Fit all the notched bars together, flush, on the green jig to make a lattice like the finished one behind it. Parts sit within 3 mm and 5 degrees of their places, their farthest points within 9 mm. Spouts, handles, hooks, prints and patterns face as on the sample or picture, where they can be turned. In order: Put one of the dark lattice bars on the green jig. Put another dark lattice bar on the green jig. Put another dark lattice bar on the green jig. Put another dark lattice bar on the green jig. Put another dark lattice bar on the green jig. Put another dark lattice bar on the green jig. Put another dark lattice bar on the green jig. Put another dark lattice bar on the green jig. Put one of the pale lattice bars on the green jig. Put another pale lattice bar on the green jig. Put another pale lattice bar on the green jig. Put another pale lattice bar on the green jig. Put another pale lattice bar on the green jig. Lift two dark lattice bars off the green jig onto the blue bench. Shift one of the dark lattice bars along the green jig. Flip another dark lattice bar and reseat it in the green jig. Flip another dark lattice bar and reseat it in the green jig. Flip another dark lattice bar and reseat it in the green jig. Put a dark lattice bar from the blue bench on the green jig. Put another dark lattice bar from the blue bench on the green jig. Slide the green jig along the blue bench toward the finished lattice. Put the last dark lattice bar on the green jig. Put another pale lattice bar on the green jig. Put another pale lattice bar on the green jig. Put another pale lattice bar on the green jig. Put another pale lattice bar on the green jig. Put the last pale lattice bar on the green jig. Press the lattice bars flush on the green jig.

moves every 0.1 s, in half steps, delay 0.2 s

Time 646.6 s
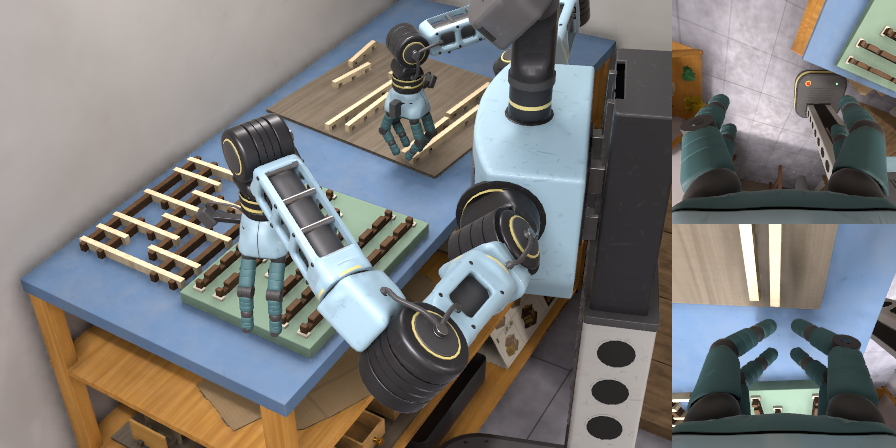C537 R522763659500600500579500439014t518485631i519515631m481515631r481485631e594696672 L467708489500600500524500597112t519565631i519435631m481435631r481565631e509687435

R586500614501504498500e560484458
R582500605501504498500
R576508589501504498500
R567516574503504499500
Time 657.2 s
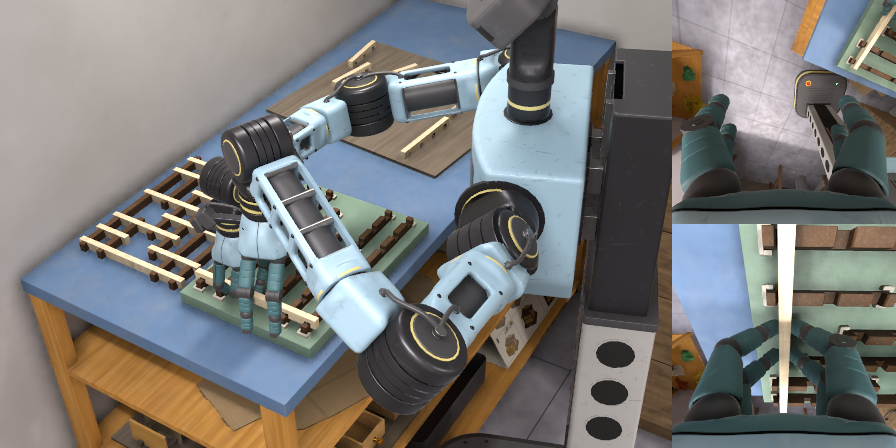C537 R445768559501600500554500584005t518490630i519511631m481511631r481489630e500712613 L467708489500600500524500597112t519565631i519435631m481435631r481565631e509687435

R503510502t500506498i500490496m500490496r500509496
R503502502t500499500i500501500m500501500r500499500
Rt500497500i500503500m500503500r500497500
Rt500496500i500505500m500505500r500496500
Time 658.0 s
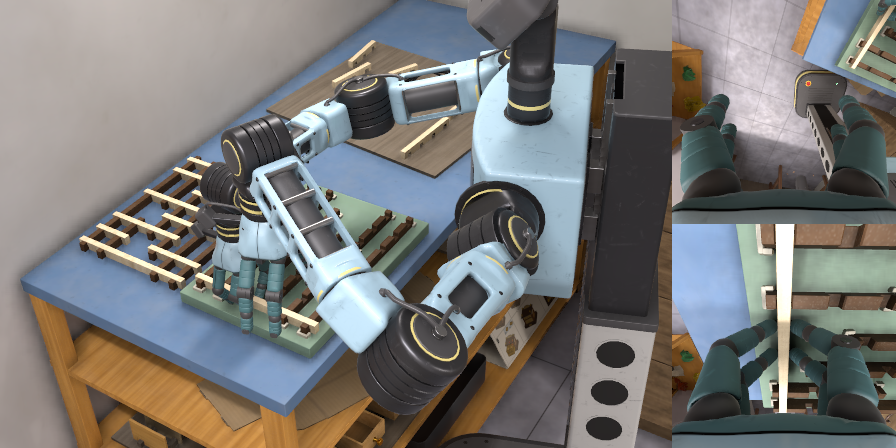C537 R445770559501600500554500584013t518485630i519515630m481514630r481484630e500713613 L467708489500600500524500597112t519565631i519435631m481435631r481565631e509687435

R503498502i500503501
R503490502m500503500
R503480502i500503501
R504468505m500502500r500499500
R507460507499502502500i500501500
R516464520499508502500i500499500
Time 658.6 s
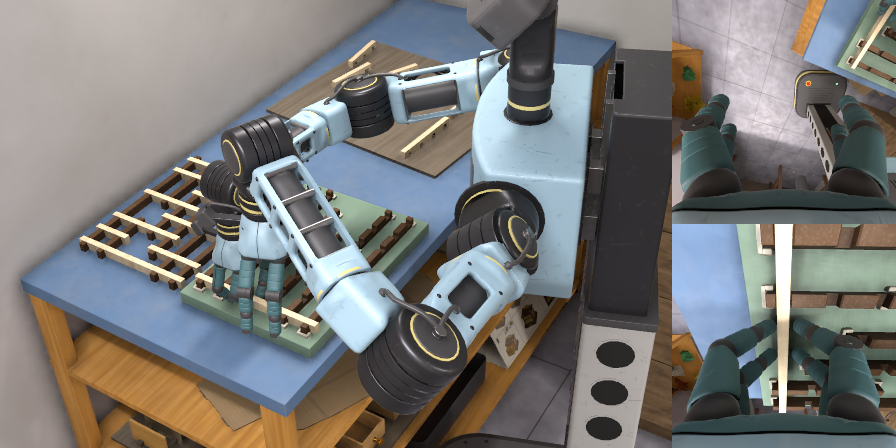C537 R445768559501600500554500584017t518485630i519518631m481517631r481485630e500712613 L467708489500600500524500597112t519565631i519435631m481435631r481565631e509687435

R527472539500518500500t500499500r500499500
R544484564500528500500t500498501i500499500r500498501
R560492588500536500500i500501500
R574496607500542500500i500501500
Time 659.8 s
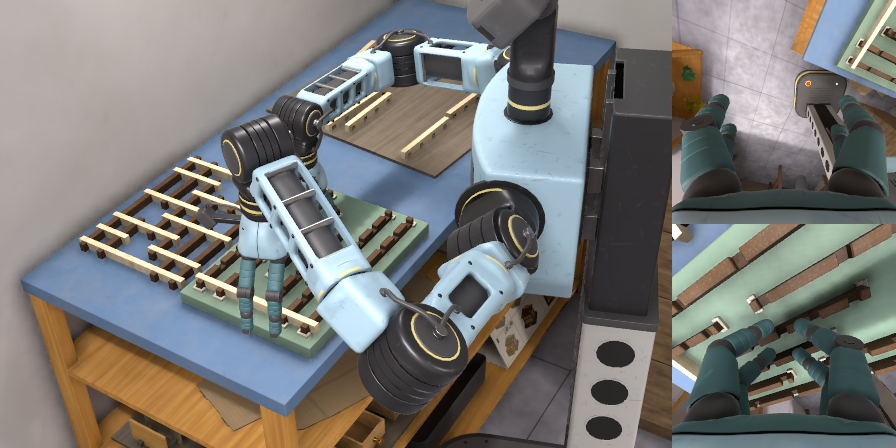C537 R472763599499600499590501544020t518482631i519518631m481518631r481482631e519713656 L467708489500600500524500597112t519565631i519435631m481435631r481565631e509687434

R591502632499550497500
R591500632499550497500
R593500633501550498500
R590500634501550498500
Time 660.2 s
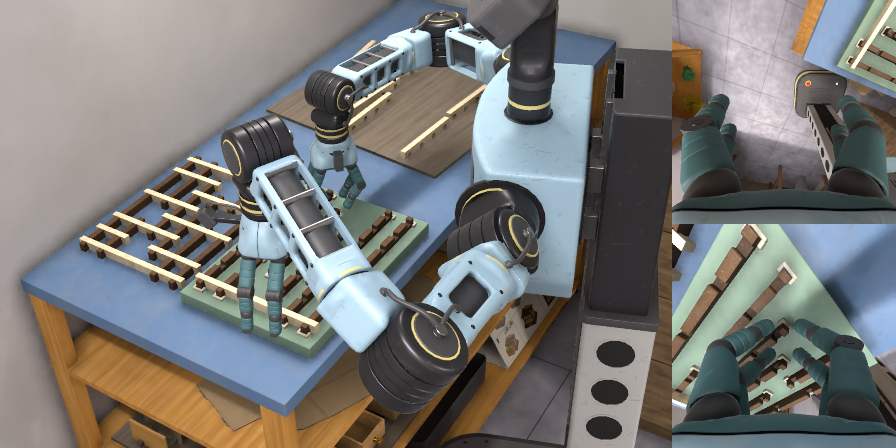C537 R486763619499600499598501519020t518482631i519518631m481518631r481482631e539712671 L467708489500600500524500597112t519565631i519435631m481435631r481565631e509687434

R593500633501550498500
R590500634501550498500
R591500632501550498500
R591500632501550498500
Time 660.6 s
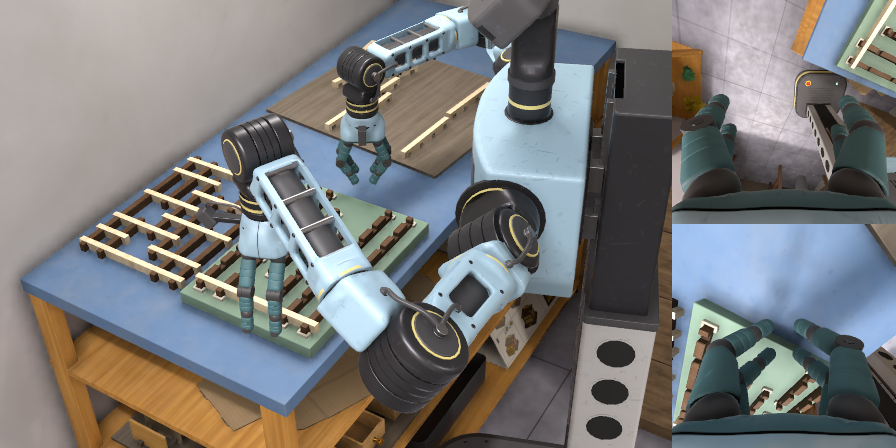C537 R500763640499600499600501492020t518482631i519518631m481518631r481482631e563706678 L467708489500600500524500597112t519565631i519435631m481435631r481565631e509687435

R592500630501550498500e626456469
R587500627501550498500e605464465
R581502618501548498500
R572508603501544498500
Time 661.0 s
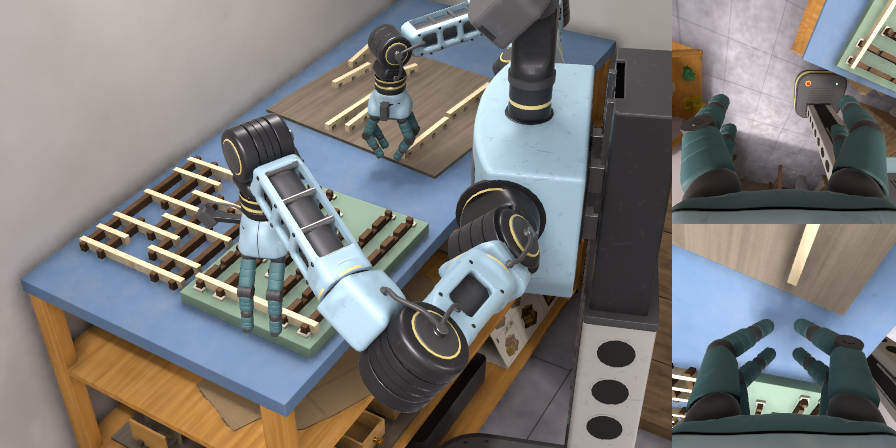C537 R514763660500600499594500466020t518482631i519518631m481518631r481482631e586698676 L467708489500600500524500597112t519565631i519435631m481435631r481565631e509687435

R561514587501540498500
R548518566503532499500
R534518548503524499500
R522514528
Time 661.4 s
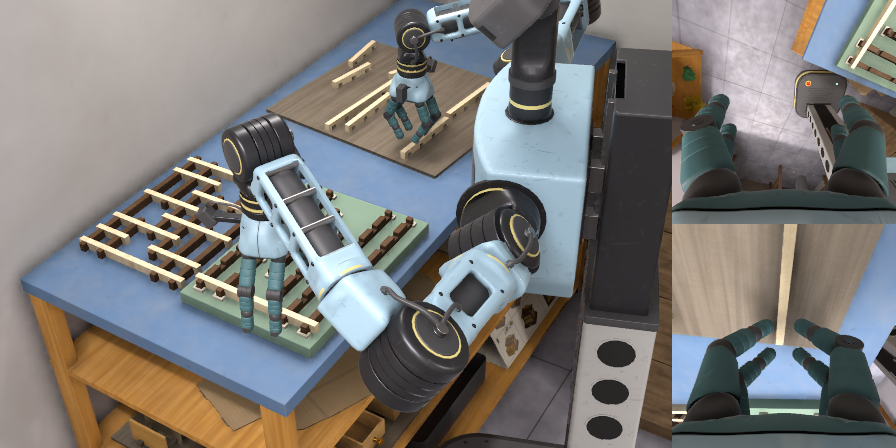C537 R524764676500600499583500444020t518482631i519518631m481518631r481482631e598694670 L467708489500600500524500597112t519565631i519435631m481435631r481565631e509687435

R514508516500508500500
R507504507500504500500
hold
hold
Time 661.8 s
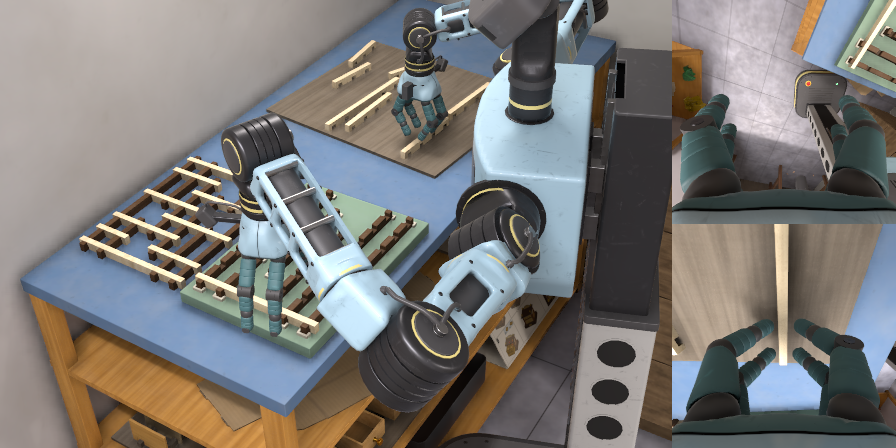C537 R528767681500600500578500438020t518482631i519518631m481518631r481482631e601693669 L467708489500600500524500597112t519565631i519435631m481435631r481565631e509687435

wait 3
R502500497
R500500496
hold
hold
R501498498
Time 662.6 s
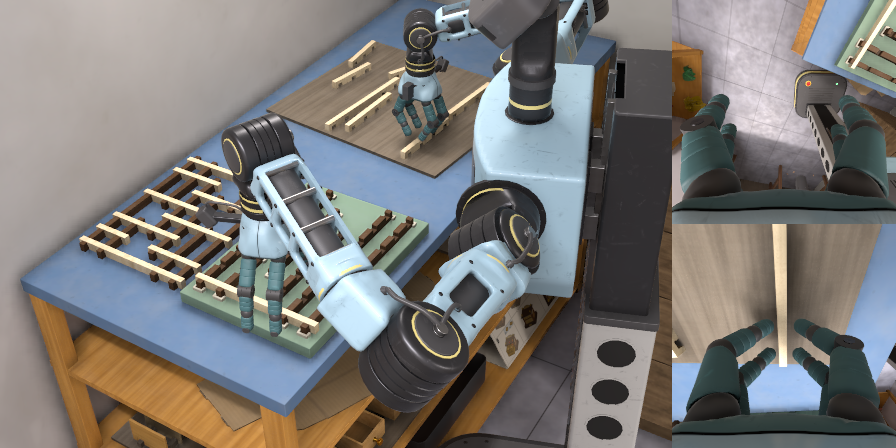C537 R528767681500600500578500437020t518482631i519518631m481518631r481482631e601693669 L467708489500600500524500597112t519565631i519435631m481435631r481565631e509687435

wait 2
R500508500
R499518502
R499528502
R500532500502500501500
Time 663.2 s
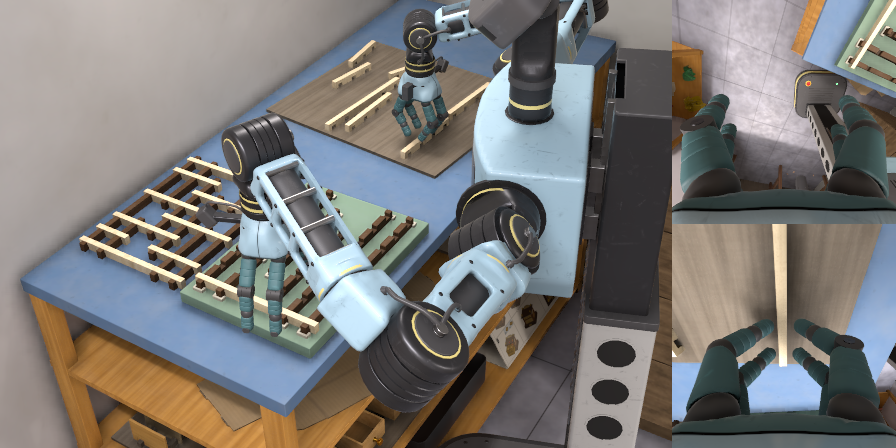C537 R528767681500600500578500437020t518482631i519518631m481518631r481482631e601693669 L467708489500600500524500597112t519565631i519435631m481435631r481565631e509687435

R501530498
R501524498
hold
hold
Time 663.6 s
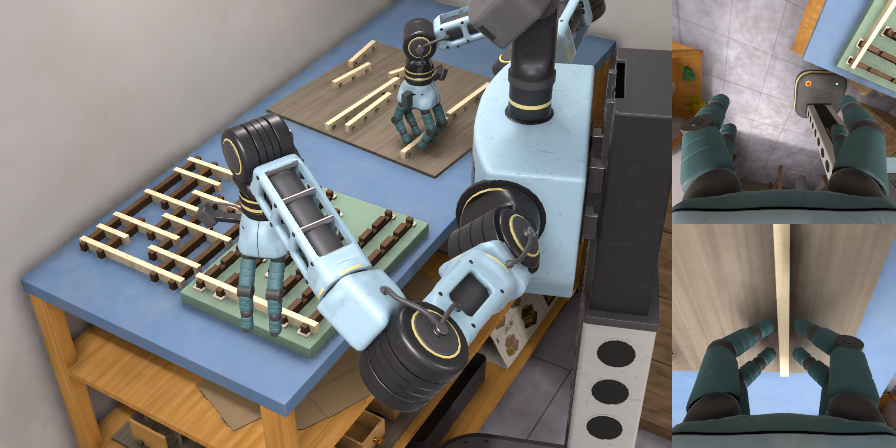C537 R528772681500600500578500437020t518482631i519518631m481518631r481482631e599693670 L467708489500600500524500597112t519565631i519435631m481435631r481565631e509687435

hold
Rt500505500i500495500m500496500r500505500
hold
Ri500495500m500496500r500505500
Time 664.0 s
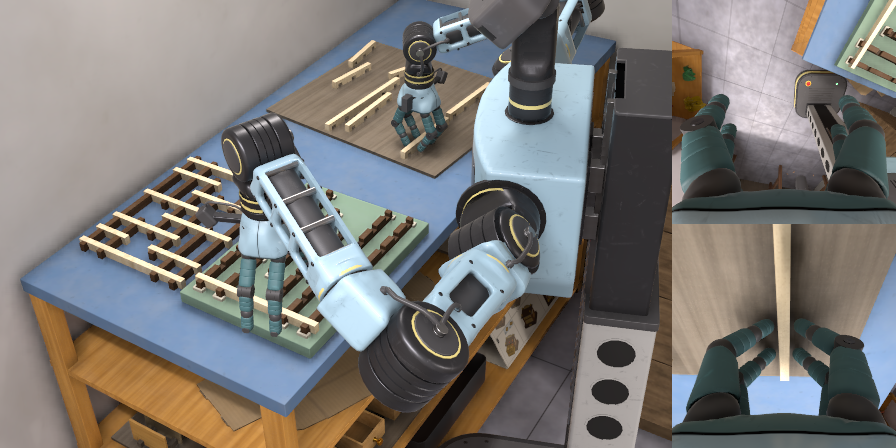C537 R527774681500600500578500437020t518482631i519518631m481518631r481482631e599693670 L467708489500600500524500597112t519565631i519435631m481435631r481565631e509687435

Rt500505500i500495500m500496500r500505500
Rt500505500i500495500m500496500r500505500
Rt501500500i500499500m500498500r500503500
Rt500504498i500492497m500493498r500507497
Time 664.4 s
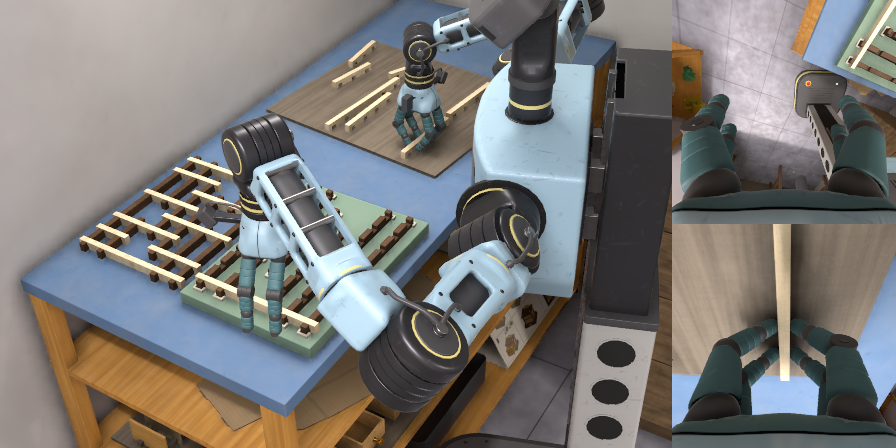C537 R527774681500600500578500437009t518488631i519513631m481514631r481488631e599693670 L467708489500600500524500597112t519565631i519435631m481435631r481565631e509687435

R503500499t500509496i500485493m500486494r500514493
R503498499t500513494i500480490m500481491r500519490
R503490499
R501480498m500482491
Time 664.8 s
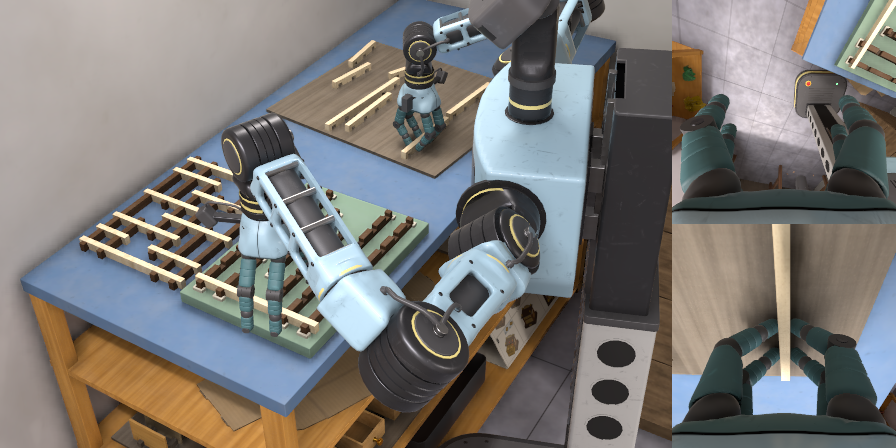C537 R527774681500600500578500437007t519489631i519512631m481513631r481489631e599693670 L467708489500600500524500597112t519565631i519435631m481435631r481565631e509687435

R500462496500498500500t500511495
R495446492500496500500e510502495
R490438479500488500500e504506498
R476440463500480500500
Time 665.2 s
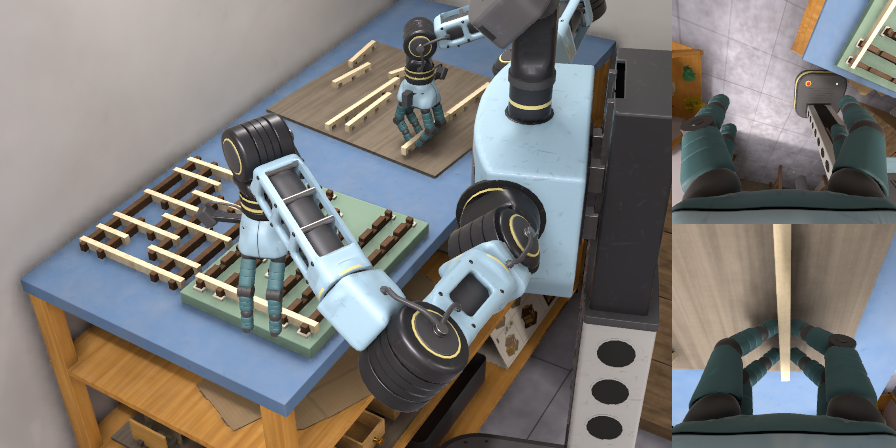C537 R527770681500600500578500437006t519489630i519512631m481512631r481490631e600693670 L467708489500600500524500597112t519565631i519435631m481435631r481565631e509687435

R461454439500468500500
R447470419500460500500
R436484400500452500500
R427492387500450500500
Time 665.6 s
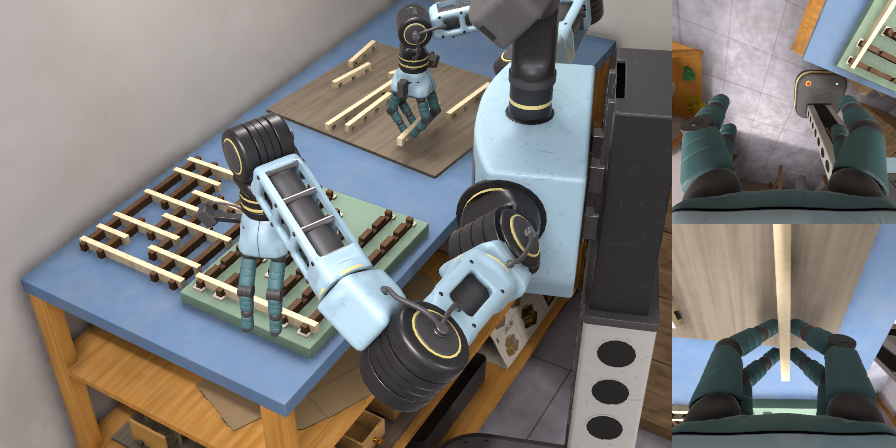C537 R523762675500600500585501447006t519489630i519512631m481512631r481490631e599694670 L467708489500600500524500597112t519565631i519435631m481435631r481565631e509687435

R422496381500448500500
R421498378500448500500
R421500376500448500500
R421498376497448501500
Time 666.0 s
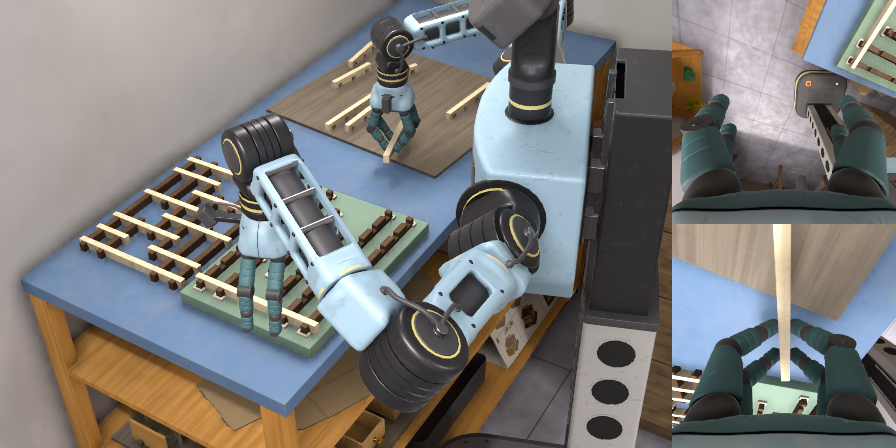C537 R512760658500600501596500471006t519489630i519512631m481512631r481490631e588698675 L467708489500600500524500597112t519565631i519435631m481435631r481565631e509687435

R421500376497448501500
R421498376497450501500e353540489
R421498376499450502500e351534476
R420498377501448503500e353528463
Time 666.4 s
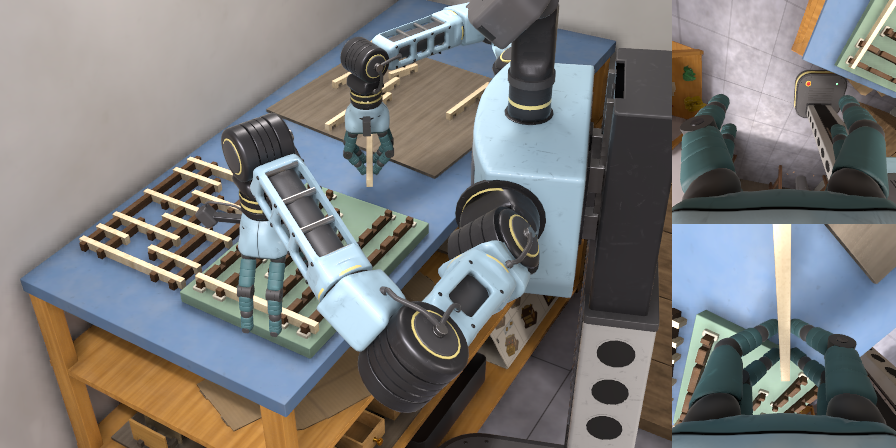C537 R499760639501600500600499499006t519489630i519512631m481512631r481490631e567705678 L467708489500600500524500597112t519565631i519435631m481435631r481565631e509687435

R420498377501448503500e355528448
R421498376499448502500e360524434
R421500376499448502500
R420500377499448502500
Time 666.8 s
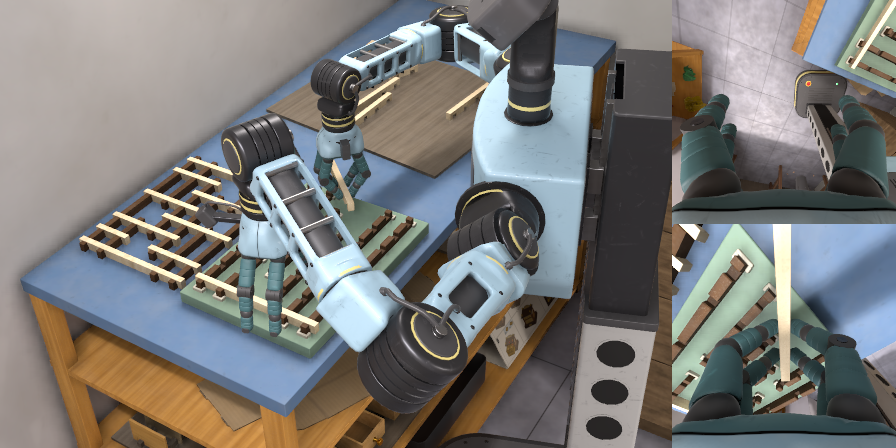C537 R486760620500600501596500527006t519489630i519512631m481512631r481490631e544710673 L467708489500600500524500597112t519565631i519435631m481435631r481565631e509687435

R420500377499448502500
R420498380499448502500
R426500386499448502500
R432500395499448502500
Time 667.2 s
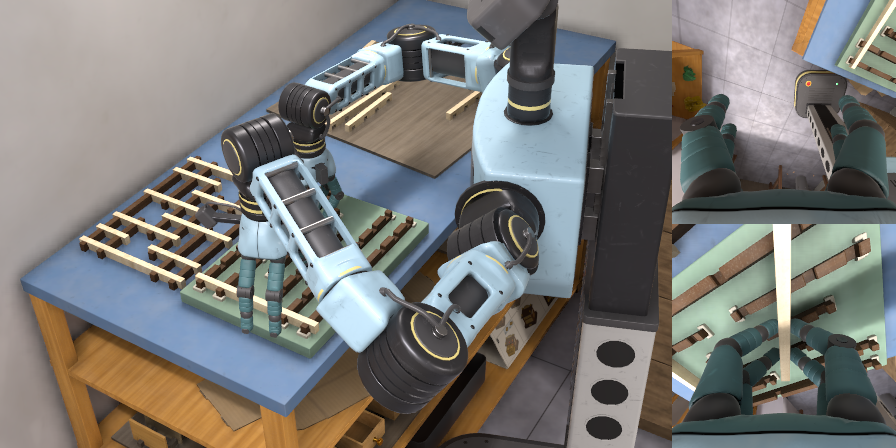C537 R473760601501600501585499552006t519489630i519512631m481512631r481490631e523713661 L467708489500600500524500597112t519565631i519435631m481435631r481565631e509687435

R442506408499452502500
R451512424499458502500
R462516445501466503500
R473516461500476504500
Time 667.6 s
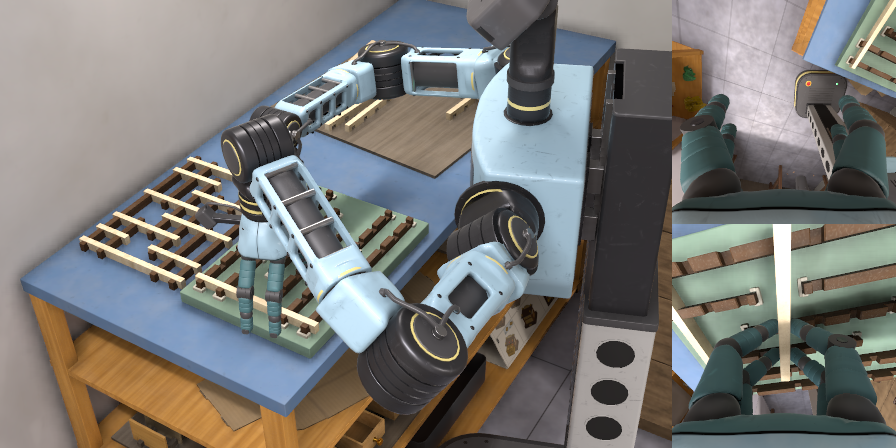C537 R462761584501600501568499573006t519489630i519512631m481512631r481490631e510713645 L467708489500600500524500597112t519565631i519435631m481435631r481565631e509687435

R482512479498484503500
R492508490
R498504496
hold
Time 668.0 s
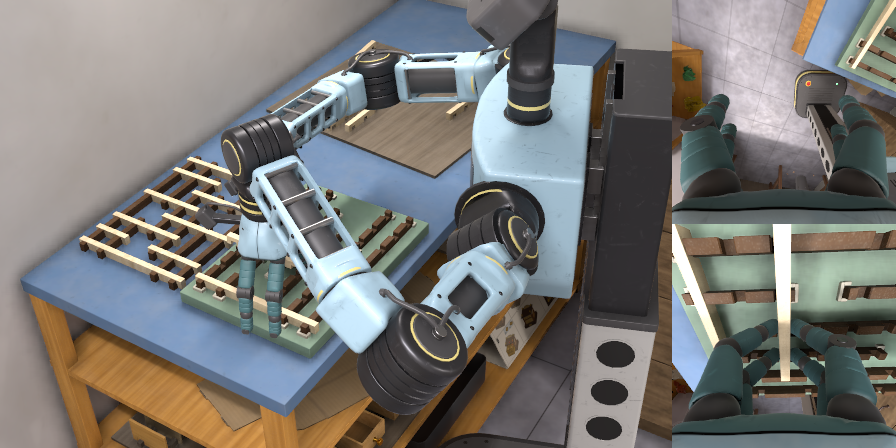C537 R457763578500600501557499582006t519489630i519512631m481512631r481490631e506713637 L467708489500600500524500597112t519565631i519435631m481435631r481565631e509687435

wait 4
R502498504
hold
R502498504
hold
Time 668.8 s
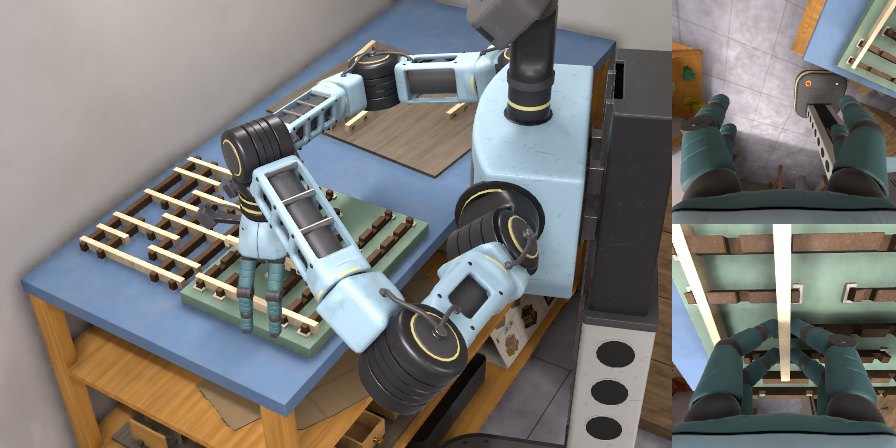C537 R457764577500600500557500582006t519489630i519512631m481512631r481490631e505713636 L467708489500600500524500597112t519565631i519435631m481435631r481565631e509687435

hold
R503502502t500516492i501472484m501473484r501526485
R504506500t500521488i501466477m501467477r501532478
R504510500i501465476m501466477r501533478
R504512500
R503512502
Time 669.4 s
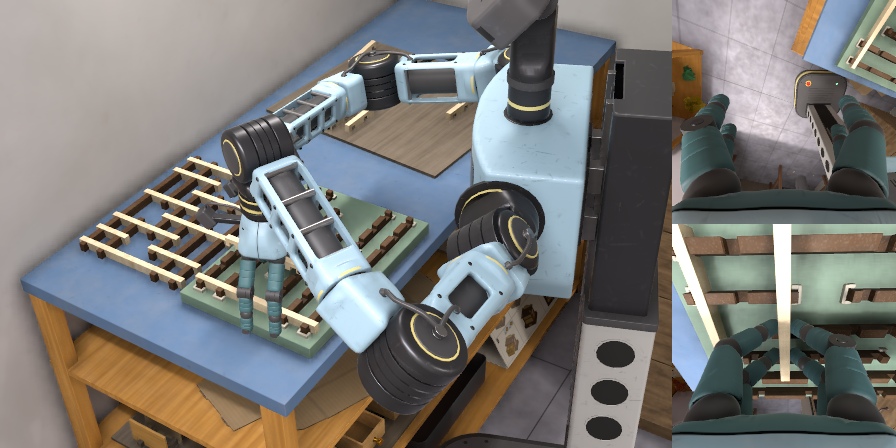C537 R457764578500600500557500582005t519490630i519511631m481512630r481490631e506713637 L467708489500600500524500597112t519565631i519435631m481435631r481565631e509687435

R503512502
R503512502
R502514501
R502516501
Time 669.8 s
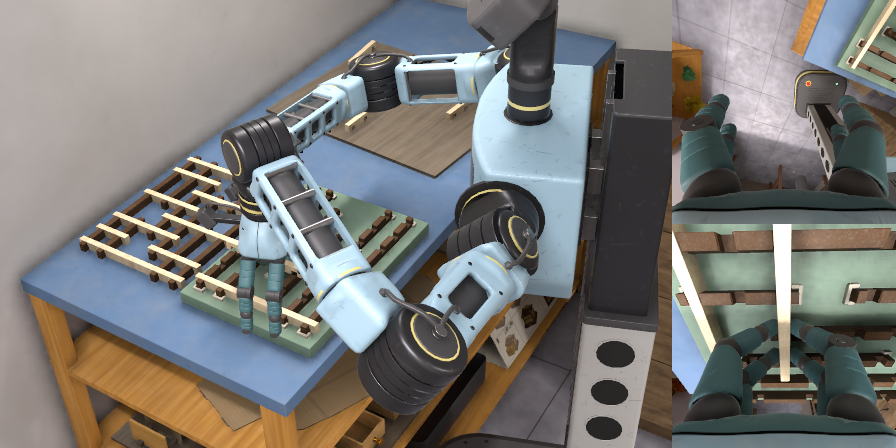C537 R457766578500600500557500582005t519490630i519511631m481511630r481490631e506714637 L467708489500600500524500597112t519565631i519435631m481435631r481565631e509687435

R502518501
R503520502
R503520502t500516492i501473484m501474485r501526485
Rt500506498i500490496m500490496r500510496
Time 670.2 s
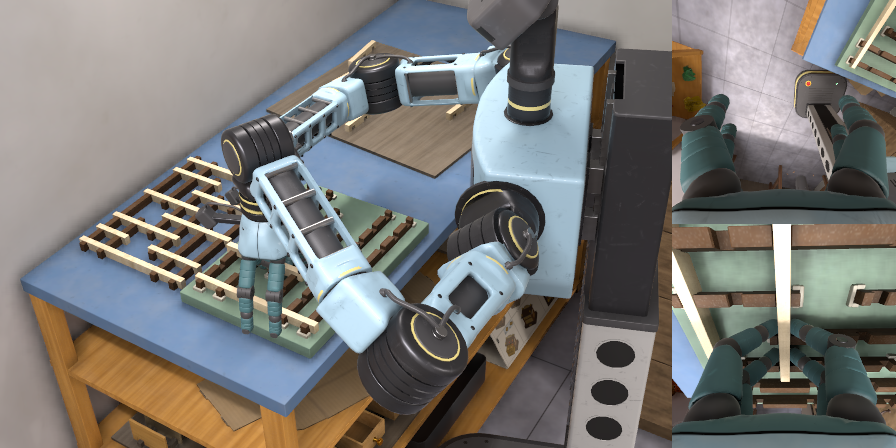C537 R457768577500600500557500582005t519490630i519511631m481511630r481490631e506715637 L467708489500600500524500597112t519565631i519435631m481435631r481565631e509687435

R503502502t500499500i500501500m500501500r500499500
Rt500497500i500503500m500503500r500497500
Rt500496500i500505500m500505500r500496500
hold
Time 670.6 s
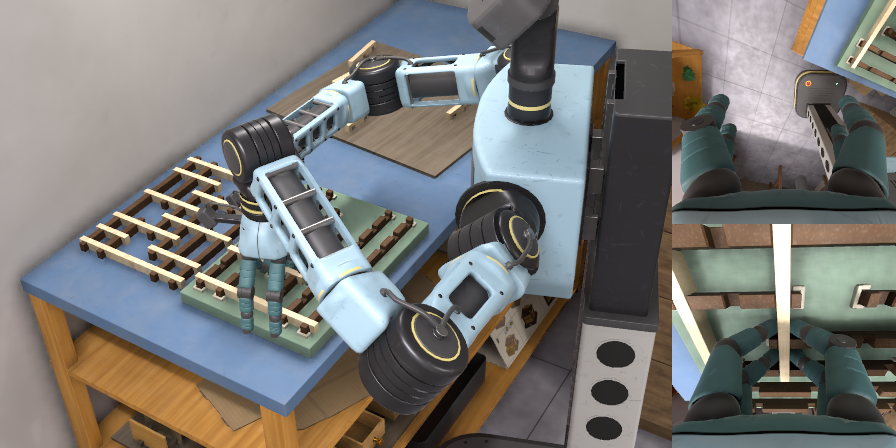C537 R457770577500600500557500582007t519488630i519512631m481512630r481489631e506716637 L467708489500600500524500597112t519565631i519435631m481435631r481565631e509687435

Rm500502500
Rr500497500
Ri500503500
R502498501
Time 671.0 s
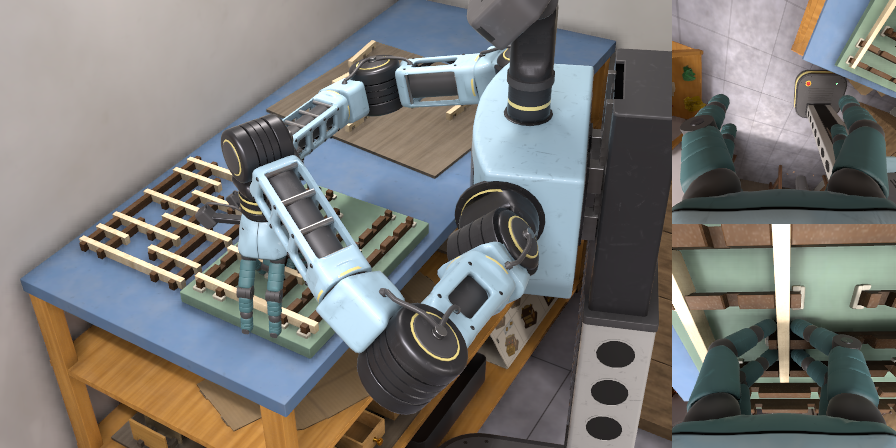C537 R458770578500600500557500582014t519484630i519515630m481516630r481485630e506716637 L467708489500600500524500597112t519565631i519435631m481435631r481565631e509687435

R502492501
R502482501
R503468502500502500500r500498500
R507460507t500499501i500500501m500501501
R516464520500508500500t500498501
R528472534500514500500m500502501r500499501
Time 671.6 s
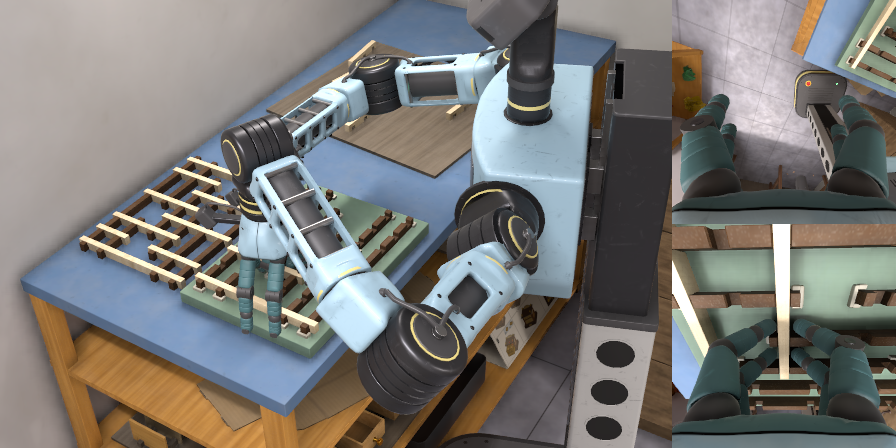C537 R457768578500600500557500582017t519484630i519518630m481516630r481484630e506715637 L467708489500600500524500597112t519565631i519435631m481435631r481565631e509687435

R546484558500522500500
R565492580500530500500t500499500
R581496599501536498500
R592498611499542497500
